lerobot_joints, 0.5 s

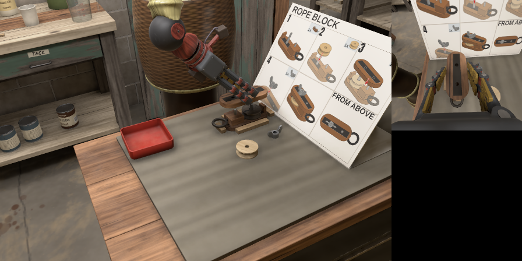R joints 11 28 47 83 48 57 23, 504 87 123, -19 66 -72, 96 28 1, 59. Torso joints 424. Camera 1369 -144 621, -81 9 -57, 16 99 -7
{"j1.pos": 10.7, "j2.pos": 28.1, "j3.pos": 46.6, "j4.pos": 82.7, "j5.pos": 47.9, "j6.pos": 56.5, "j7.pos": 23.2, "grip.pos": 44, "t1.pos": 424.4}

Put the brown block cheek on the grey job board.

{"j1.pos": 18.1, "j2.pos": 33.6, "j3.pos": 43.8, "j4.pos": 76.5, "j5.pos": 55.1, "j6.pos": 55.4, "j7.pos": 30.3, "grip.pos": 37, "t1.pos": 424.4}
